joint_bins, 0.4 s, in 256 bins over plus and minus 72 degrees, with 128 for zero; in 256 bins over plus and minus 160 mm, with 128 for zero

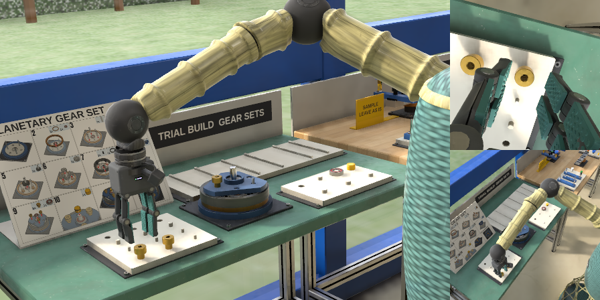R joints 117 4 63 88 -61 -68 91, 710 202 86, 0 0 -100, 31 95 0, 42. Torso joints 560. Camera -224 1076 615, 59 -75 -28, -79 -61 -6

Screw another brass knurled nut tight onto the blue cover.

126 127 126 129 127 131 129 95 128
